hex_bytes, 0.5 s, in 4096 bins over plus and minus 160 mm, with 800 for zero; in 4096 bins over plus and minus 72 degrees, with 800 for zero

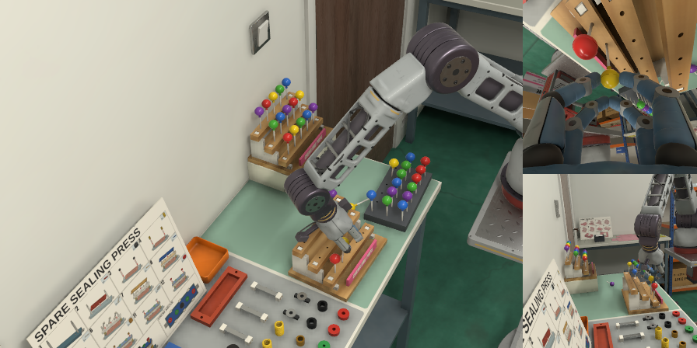R 127 1219 1084, 39 88 27, -44 -8 90, 20, tips 19 -17 146, 18 19 146, -18 4 146, -18 -7 146. Base. Camera 1350, -4 68 73, 100 7 0

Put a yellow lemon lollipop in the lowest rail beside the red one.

80380483F800800800F53800800800800800800800800800800800800800800800
